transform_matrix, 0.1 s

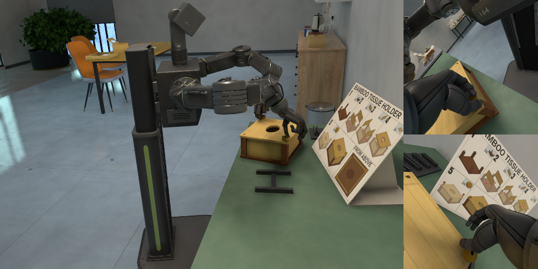R 453 -256 109, 0 1 -100, 95 -31 0, 27, tips 14 20 105, 20 59 105, 5 59 105, -8 34 56, -18 33 50. L 378 -16 109, 1 1 -100, 55 84 2, 12, tips 19 -26 104, 19 -48 103, 5 -53 104, -8 -34 49, -18 -33 44. Base. Camera 111 -1397 592, 1 93 -37, 100 -3 -6
right matrix: 0.314 0.949 0.000 0.453 0.949 -0.314 0.010 -0.256 0.010 -0.003 -1.000 0.109; gripper: 0.027; thumb: 0.014 0.020 0.105; index: 0.020 0.059 0.105; middle: 0.005 0.059 0.105; ring: -0.008 0.034 0.056; little: -0.018 0.033 0.050
left matrix: -0.835 0.550 0.009 0.378 0.550 0.835 0.013 -0.016 -0.001 0.016 -1.000 0.109; gripper: 0.012; thumb: 0.019 -0.026 0.104; index: 0.019 -0.048 0.103; middle: 0.005 -0.053 0.104; ring: -0.008 -0.034 0.049; little: -0.018 -0.033 0.044
base: 0.000 0.000 0.000

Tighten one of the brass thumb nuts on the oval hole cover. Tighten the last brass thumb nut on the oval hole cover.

right matrix: 0.259 0.966 0.004 0.454 0.966 -0.259 0.003 -0.258 0.004 0.003 -1.000 0.109; gripper: 0.038; thumb: 0.016 0.011 0.105; index: 0.020 0.062 0.106; middle: 0.005 0.062 0.105; little: -0.018 0.033 0.051
left matrix: -0.865 0.501 -0.005 0.378 0.501 0.865 0.003 -0.018 0.006 0.000 -1.000 0.110; gripper: 0.015; thumb: 0.017 -0.025 0.104; index: 0.019 -0.051 0.103; middle: 0.005 -0.056 0.104; ring: -0.008 -0.033 0.049
